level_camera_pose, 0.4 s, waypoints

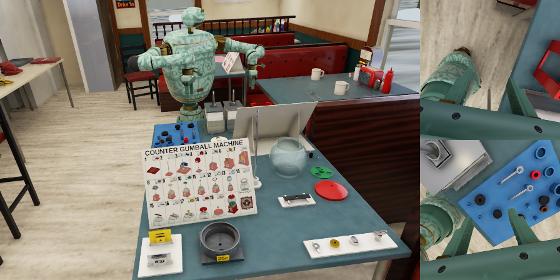R -143 537 1630, 1 100 0, -28 0 -96, 58. L 269 599 1943, 0 100 0, 12 0 -99, 56. Base. Camera 778, -2 46 89, 100 4 0
R464634658501600500472500404058 L567650736500600500512500401056 B500500500

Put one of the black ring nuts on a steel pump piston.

R444642652501600500543500410058
